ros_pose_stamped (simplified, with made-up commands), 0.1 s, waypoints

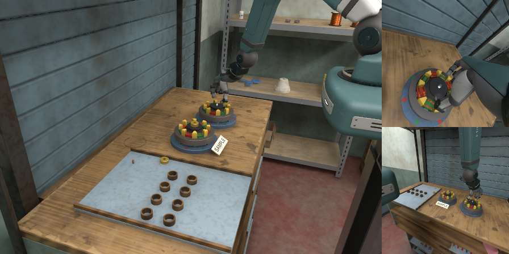R 505 -316 94, 11 10 -99, 66 -75 0, 39, tips 15 10 114, 15 84 116, 7 44 69. Base. Camera 270 846 571, 25 -85 -46, -95 -30 3
pose: {position: {x: 0.5054, y: -0.3158, z: 0.0941}, orientation: {x: -0.933, y: -0.351, z: -0.069, w: 0.026}}
gripper: {position: 0.0385}
thumb: {thumb_x: 0.0150, thumb_y: 0.0104, thumb_z: 0.1137}
index: {index_x: 0.0151, index_y: 0.0838, index_z: 0.1156}
middle: {middle_x: 0.0065, middle_y: 0.0441, middle_z: 0.0689}
base: {forward: 0.0000, left: 0.0000, turn_left: 0.000}

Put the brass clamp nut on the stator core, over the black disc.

pose: {position: {x: 0.5055, y: -0.3158, z: 0.0938}, orientation: {x: -0.933, y: -0.352, z: -0.070, w: 0.027}}
gripper: {position: 0.0389}
thumb: {thumb_x: 0.0147, thumb_y: 0.0096, thumb_z: 0.1141}
index: {index_x: 0.0151, index_y: 0.0837, index_z: 0.1157}
middle: {middle_x: 0.0065, middle_y: 0.0441, middle_z: 0.0737}
base: {forward: 0.0001, left: 0.0000, turn_left: 0.000}
